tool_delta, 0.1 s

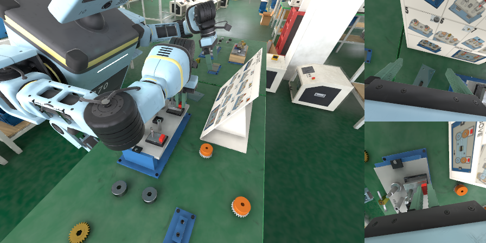R 4 399 518, 0 100 0, 95 -1 -31, 12. L 157 336 769, 29 95 -11, -35 0 -94, 110. Base. Camera 533, 2 69 72, 100 -2 0

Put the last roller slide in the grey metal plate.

R503499507501501505488 L500501501500500500500 B500500500
